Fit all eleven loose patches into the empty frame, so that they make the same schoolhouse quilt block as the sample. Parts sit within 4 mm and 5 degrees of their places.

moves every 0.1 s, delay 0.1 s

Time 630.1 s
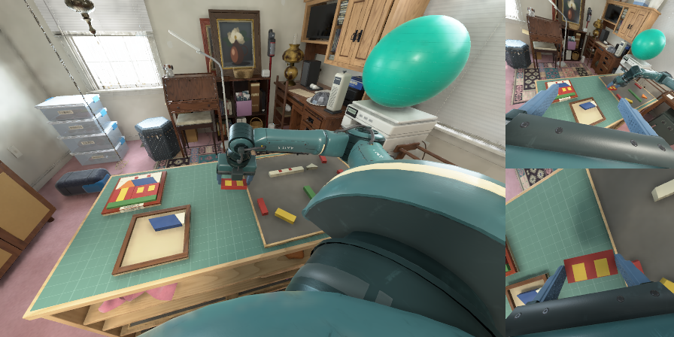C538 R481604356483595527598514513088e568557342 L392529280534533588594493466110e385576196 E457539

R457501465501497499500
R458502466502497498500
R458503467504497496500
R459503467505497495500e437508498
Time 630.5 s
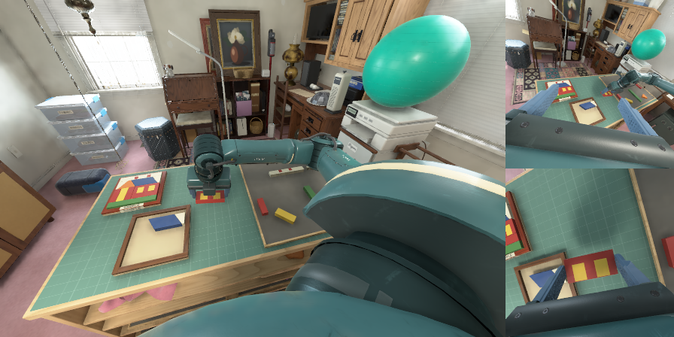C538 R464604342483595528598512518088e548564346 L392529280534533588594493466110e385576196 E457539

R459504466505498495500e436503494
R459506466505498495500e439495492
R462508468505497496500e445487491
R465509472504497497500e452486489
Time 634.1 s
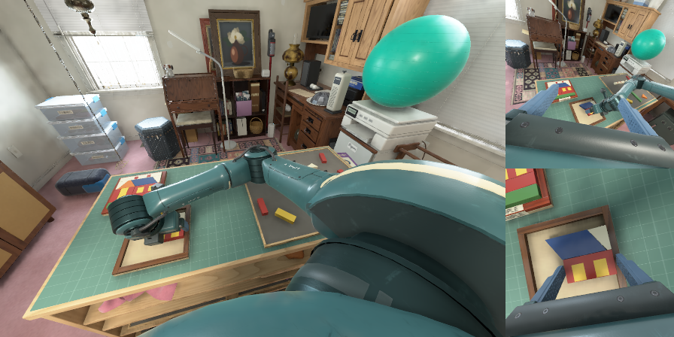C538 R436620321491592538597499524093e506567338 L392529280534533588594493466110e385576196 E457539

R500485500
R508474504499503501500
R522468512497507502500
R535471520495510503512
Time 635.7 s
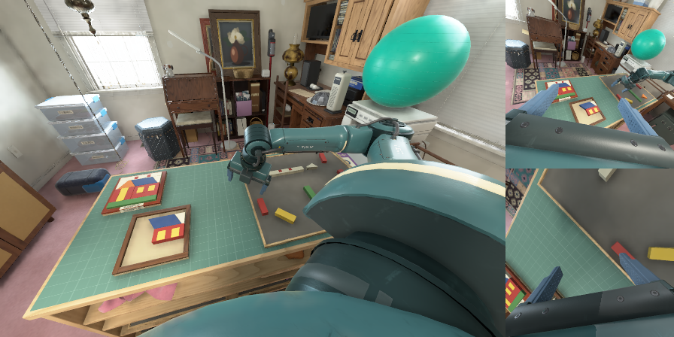C538 R497603355486595527592523468105e578550338 L392529280534533588594493466110e385576196 E457539

R553500523501512498500
R553500521501513498500
R554500520501513498500
R555500519501513498500
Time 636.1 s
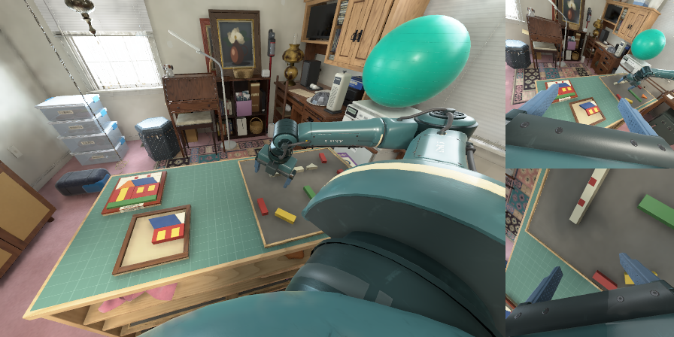C538 R520603364494595531585521451105e593541327 L392529280534533588594493466110e385576196 E457539

R555500519501513498500
R555500517500513498500
R555500516499513497500e512487479
R556501515498514496500e510490482
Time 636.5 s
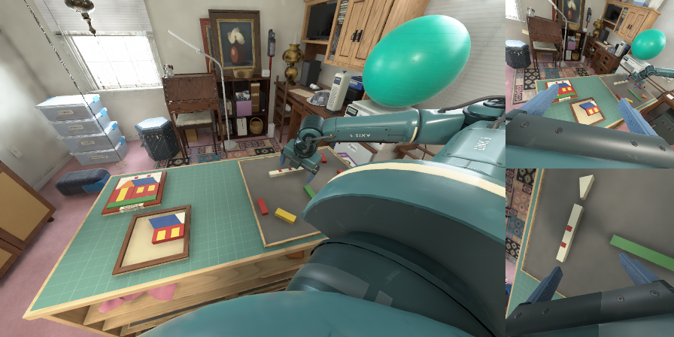C538 R546603372504595531573519435105e603530314 L392529280534533588594493466110e385576196 E457539

R556501515498515495500e507494487
R557501514497515494500e504493491
R557501514496515493500e501494496
R557502513496516493500e500498499
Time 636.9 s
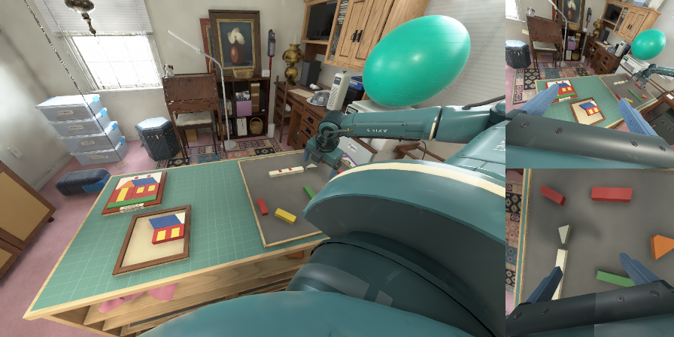C538 R569604378517595524559510420105e605527309 L392529280534533588594493466110e385576196 E457539

R557504513496516493500
R554507512497515493500
R549510511498514494500
R541513510499512496500
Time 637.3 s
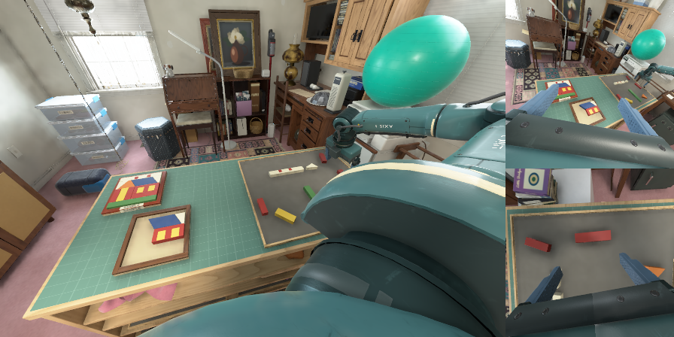C538 R590606383529594516542502409105e605528310 L392529280534533588594493466110e385576196 E457539

R530516508500509497500
R518515505500505498500
R508513502
R502508501
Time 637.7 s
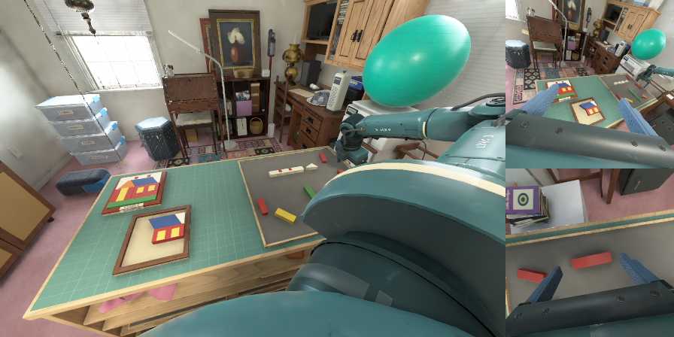C538 R601613385534593511532500405105e603530314 L392529280534533588594493466110e385576196 E457539

R500504500
R499502500
hold
hold
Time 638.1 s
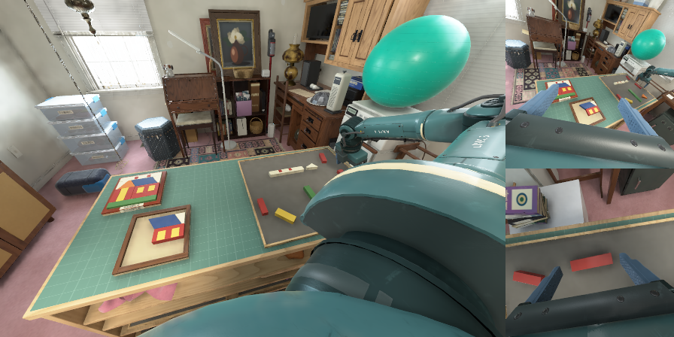C538 R601614385534593511532500405105e603530314 L392529280534533588594493466110e385576196 E457539

hold
R500507500501501499500
R501514499
R501517499
R501514500
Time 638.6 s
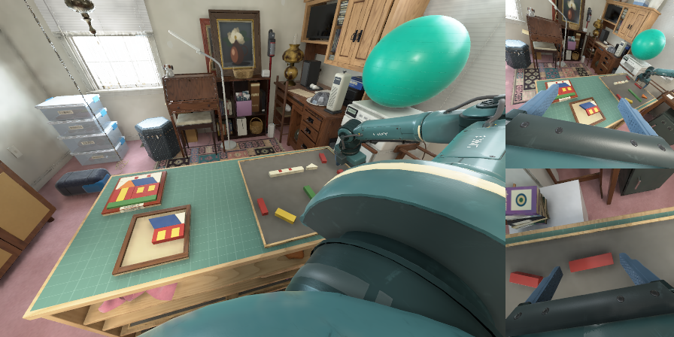C538 R601618385535593512531500405105e602531316 L392529280534533588594493466110e385576196 E457539

R500509500
R500505500
hold
R500501500
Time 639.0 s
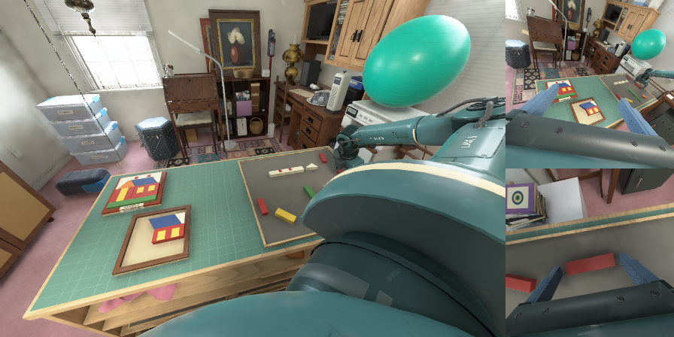C538 R601621385535593512531500405105e601532317 L392529280534533588594493466110e385576196 E457539

R500500500500500500476
hold
hold
hold
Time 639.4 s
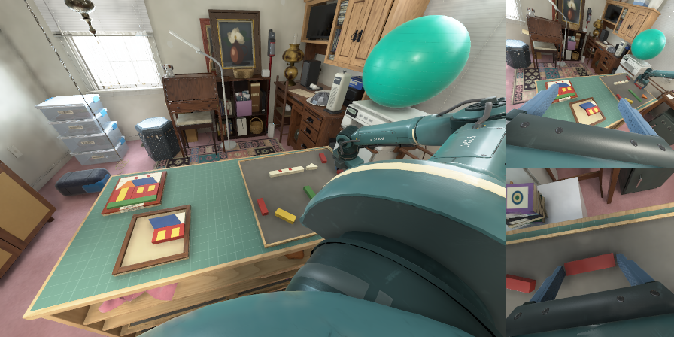C538 R601621385535593512531500405091e601532317 L392529280534533588594493466110e385576196 E457539

hold
hold
hold
R500500500500500500490
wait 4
R500490500
R497479500
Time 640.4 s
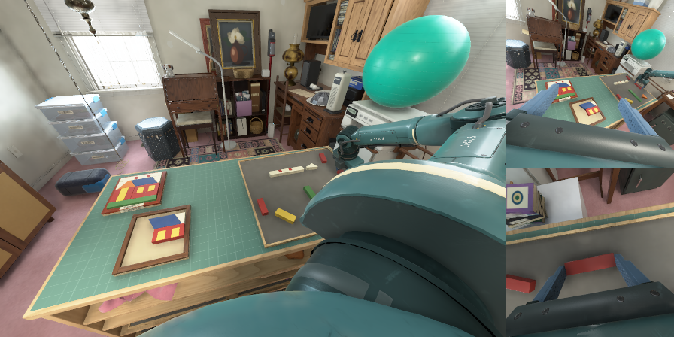C538 R601621385535593512531500405088e601532317 L392529280534533588594493466110e385576196 E457539

R484469496500496501500
R469466492499490503500e508491485
R456471490500486504500e507495487
R447480489502484506500
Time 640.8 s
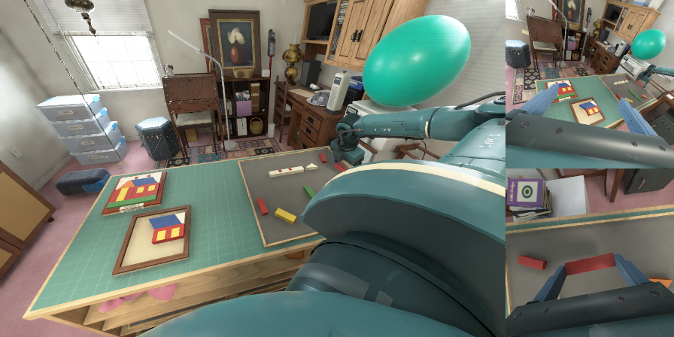C538 R593608383531594515540501408088e604528312 L392529280534533588594493466110e385576196 E457539

R443489489503484507500
R441494488504484508500
R441497488504484508500
R441497488504484507500
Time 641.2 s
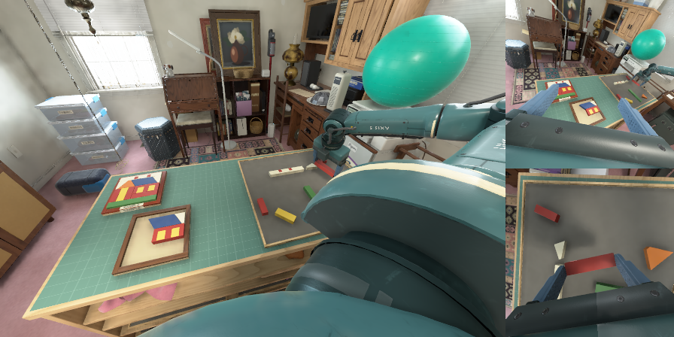C538 R569604378518595525559510420088e605527310 L392529280534533588594493466110e385576196 E457539

R441498487503484506500
R441499486502485505500
R442499485501486504500
R443499483500486504500
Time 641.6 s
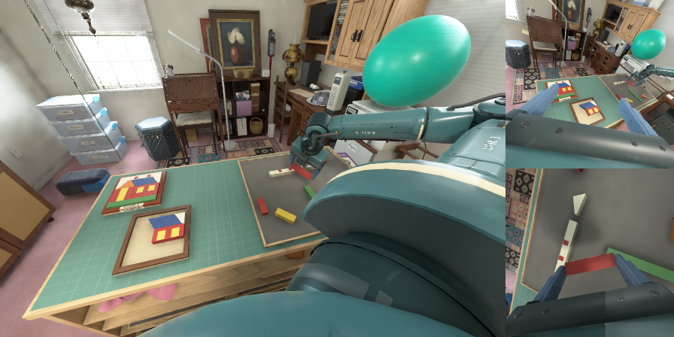C538 R544603373504595532574519436088e603530314 L392529280534533588594493466110e385576196 E457539

R444500482499487503500
R444500481499487502500
R444500479500488502500
R445500477499488502500
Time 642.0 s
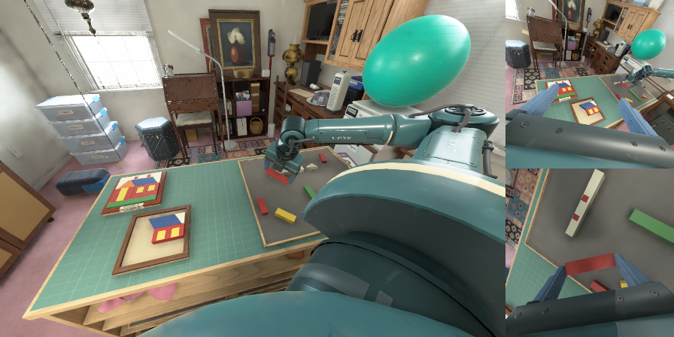C538 R521602365494595531585521451088e596538324 L392529280534533588594493466110e385576196 E457539

R446499476499488502500
R446500475499487502500e464522526
R447500473499488502500e459518525
R448500471499488501500e456519523
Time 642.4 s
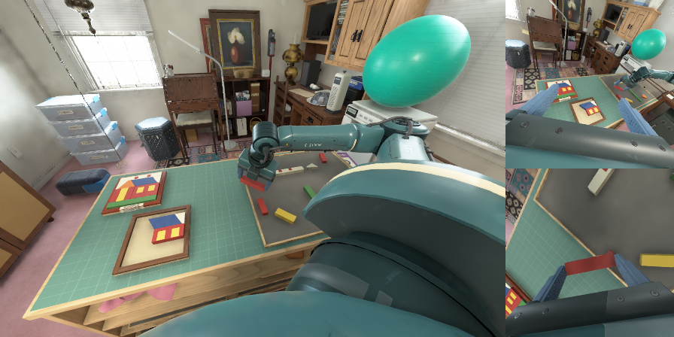C538 R498603355486595528591523466088e583548335 L392529280534533588594493466110e385576196 E457539

R450500469499488499500
R452501468499488498500
R453502467500488496500
R454502466502488495500
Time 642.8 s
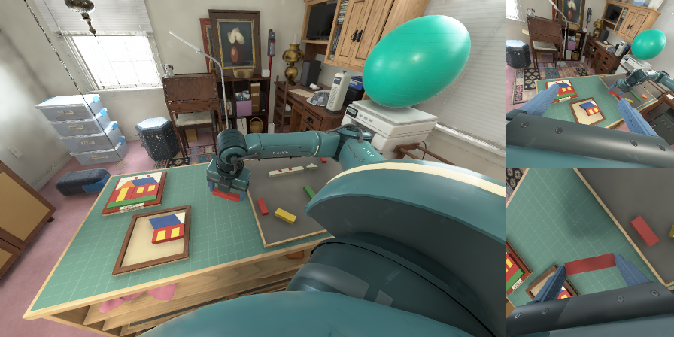C538 R477603342484596524596521482088e562557344 L392529280534533588594493466110e385576196 E457539

R455503465503488494500
R455504465504488493500e431506500
R456505464506487492500e431501495
R457505464507487492500e432491491
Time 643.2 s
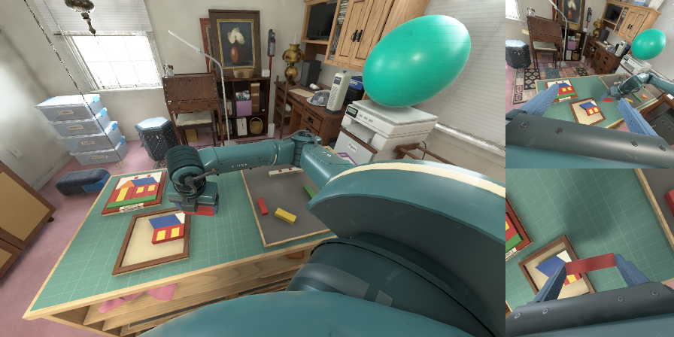C538 R458604328489596527599511501088e535562347 L392529280534533588594493466110e385576196 E457539

R460507466507487493500e437484487
R464510470506488495500e447484485
R472513476504490498500e462492485
R480514483503492499500e476501488
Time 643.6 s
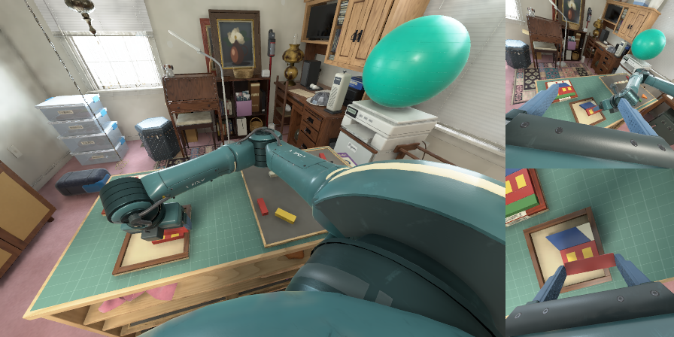C538 R442608315493594534598501519088e508557342 L392529280534533588594493466110e385576196 E457539

R489512491e488506492
R496511497
R500507500
hold
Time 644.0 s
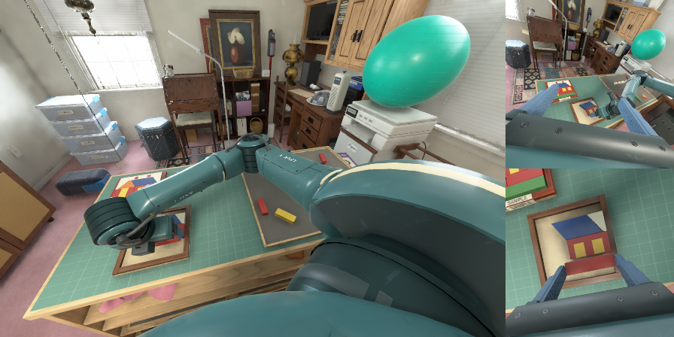C538 R438613311491593536597500524088e502559338 L392529280534533588594493466110e385576196 E457539

R500501500
hold
R500500500
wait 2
R500503500
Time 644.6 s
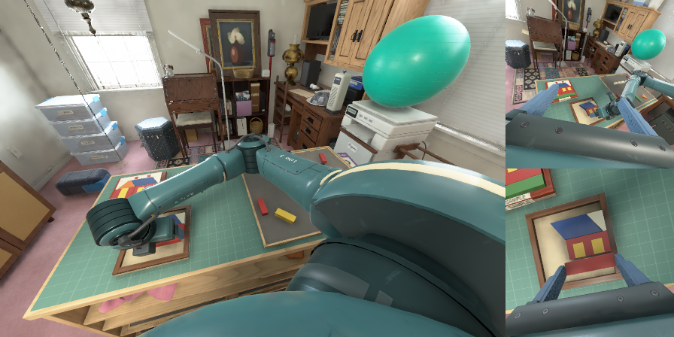C538 R438613311491593536597500524088e502559338 L392529280534533588594493466110e385576196 E457539

R500507500
R500508500
R500507500
R500506501
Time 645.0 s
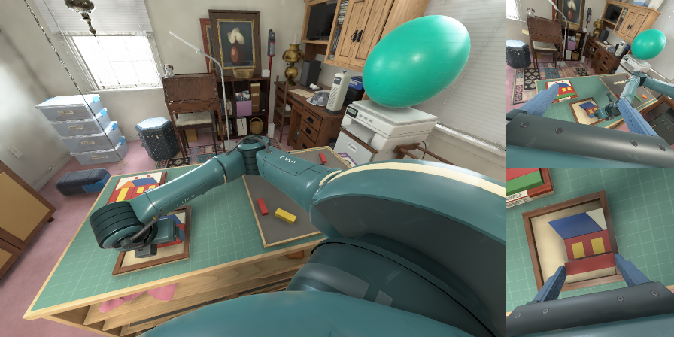C538 R438616311491593536597500524088e502560338 L392529280534533588594493466110e385576196 E457539

R500505501
R500505501
R500507500
R501506500
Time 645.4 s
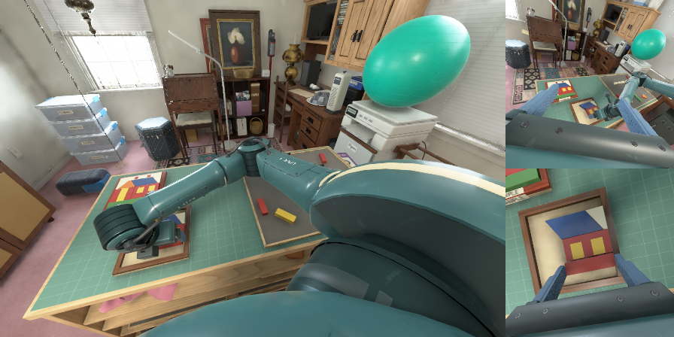C538 R438618312491593536597500524088e502561338 L392529280534533588594493466110e385576196 E457539

R501504500
R501502501
R501501501
hold
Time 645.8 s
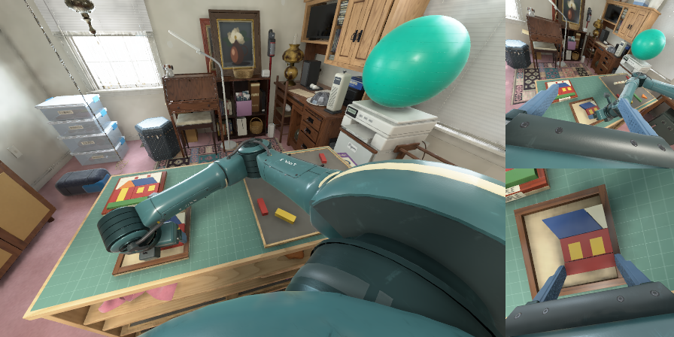C538 R438620312491593536597500524088e503562338 L392529280534533588594493466110e385576196 E457539

R500500501500500499500
hold
hold
R501500500500500500510
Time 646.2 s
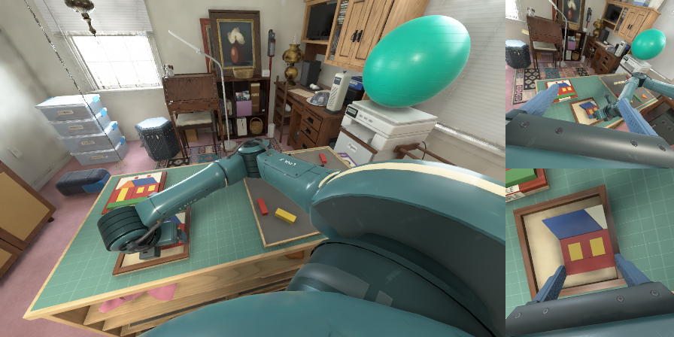C538 R438620312492593536597499524088e503562338 L392529280534533588594493466110e385576196 E457539

R501500500500500500505
R500498500
R500490500
R501480501499498500500
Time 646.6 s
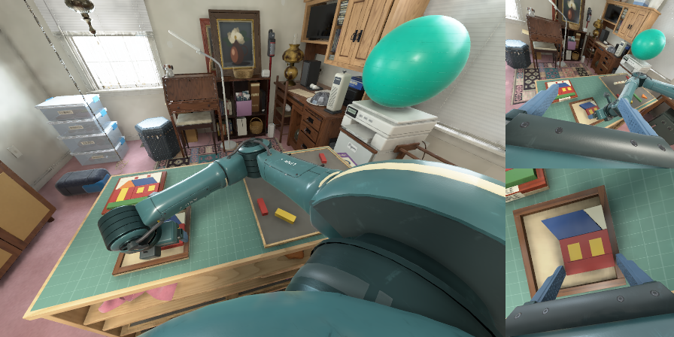C538 R439619312492593536597499524093e503562338 L392529280534533588594493466110e385576196 E457539

R508474507498492500500
R514474514496485499490
R518480518495482500500
R519485518495481501500
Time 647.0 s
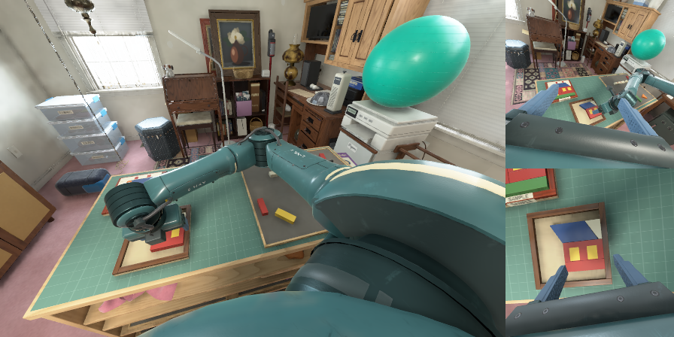C538 R443608317486595529591501541083e513555344 L392529280534533588594493466110e385576196 E457539

R521491518496481501500
R521493519498480501500
R523495520500480500500
R525497520501480499500
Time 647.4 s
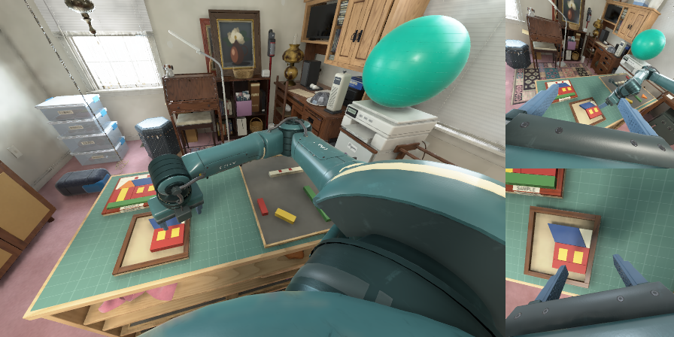C538 R451605323479596521578504562083e527553348 L392529280534533588594493466110e385576196 E457539

R527499520502481497500
R529500520504481496500
R530500520505481496500e536490498
R531499519504481496500
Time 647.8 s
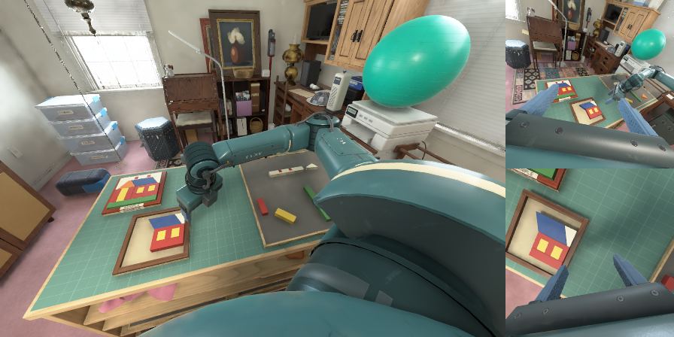C538 R463605332477596518558498582083e543551349 L392529280534533588594493466110e385576196 E457539

R532499519504481495500
R533499518504481495500
R534500516503481495500
R535501514501481496500
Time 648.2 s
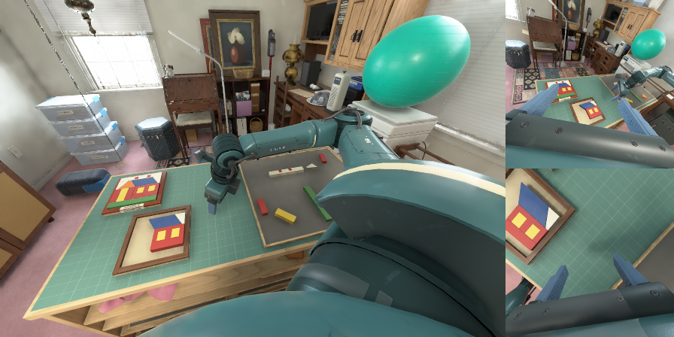C538 R476604339479596517533490594083e560547347 L392529280534533588594493466110e385577196 E457539

R535503512498481498500
R534504510496481499500
R533505508495481500500
R532506506495481502500
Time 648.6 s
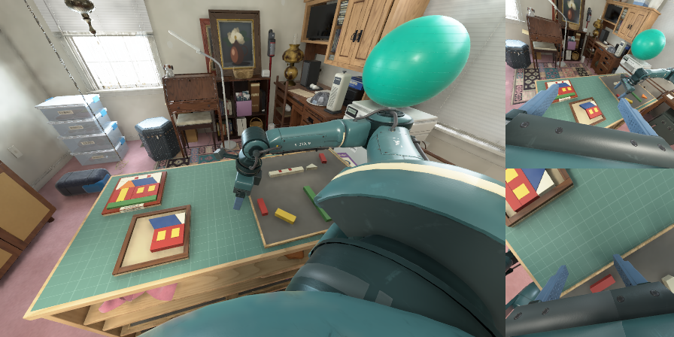C538 R491606344478597508506493600083e576545340 L392529280534533588594493466110e385577196 E457539

R531507505495482503500
R528509503496484504500
R523511502497487503500
R518512501499489502500
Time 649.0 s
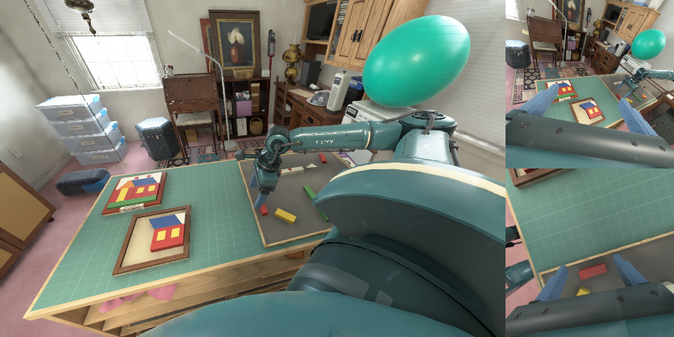C538 R503609346472596495482499598083e589543331 L392529280534533588594493466110e385577196 E457539

R510511500
R504510500500498500500
R501507500
R500504500
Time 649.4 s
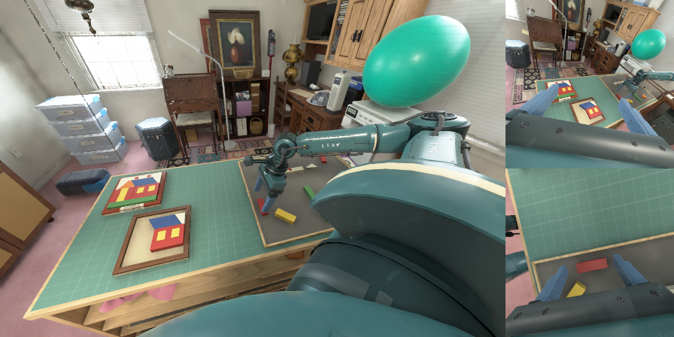C538 R507613346472596492474500597083e592542328 L392529280534533588594493466110e385577196 E457539

hold
hold
hold
R500507500499500500500
R499515500
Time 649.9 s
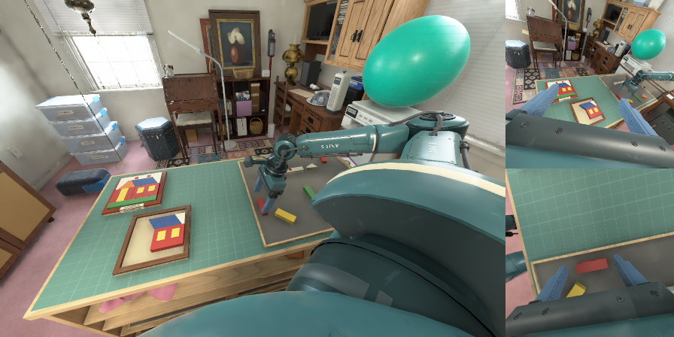C538 R507614346472596493474500597083e592542328 L392529280534533588594493466110e385577196 E457539

R499519500
R500517500
R501512500
R500506500
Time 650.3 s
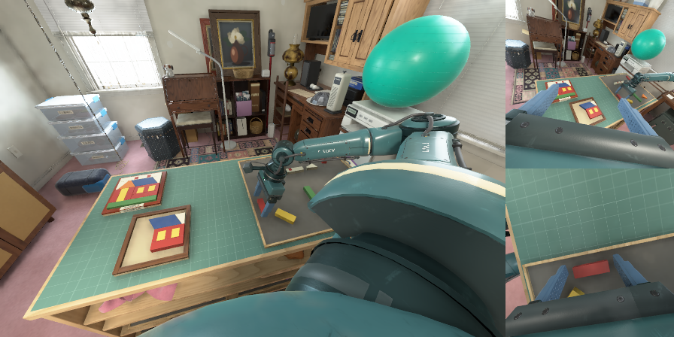C538 R507621345472596492474501597083e591544330 L392529280534533588594493466110e385577196 E457539

hold
hold
R500500500500500500476
hold
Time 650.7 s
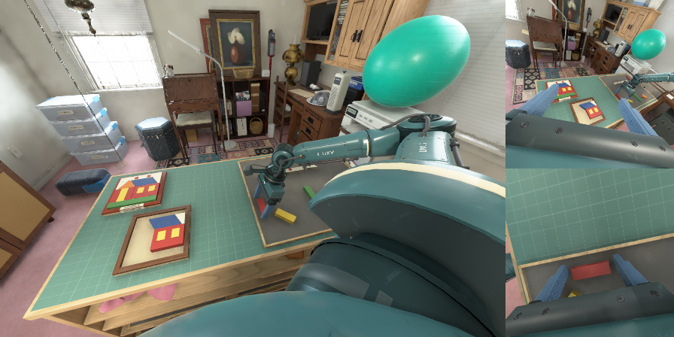C538 R507622345472596492474501597083e590544330 L392529280534533588594493466110e385577196 E457539

hold
hold
hold
hold
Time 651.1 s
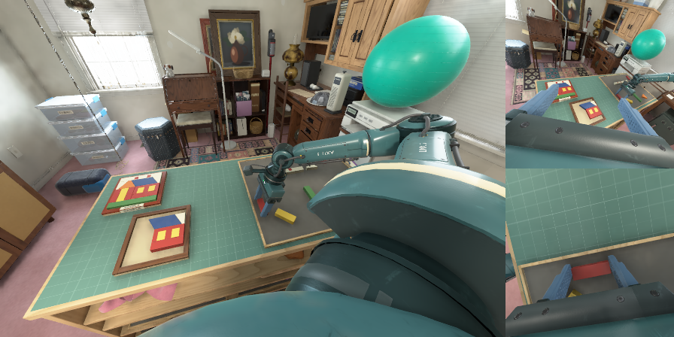C538 R507622345472596492474501597066e590544330 L392529280534533588594493466110e385577196 E457539

hold
R500500500500500500490
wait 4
R500491500
R498480500
R483471500502500499500
R467468500504501498500
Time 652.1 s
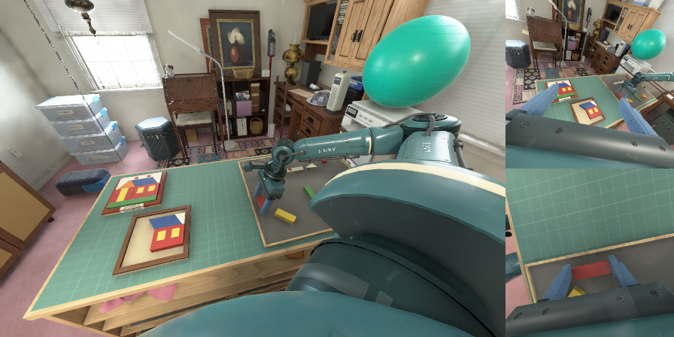C538 R506617346472596492474501597066e591543329 L392529280534533588594493466110e385577196 E457539

R454473499508501497500
R449480498512502496500e453505531
R446487494514502497500e444501531
R445491491514502499500e440503526
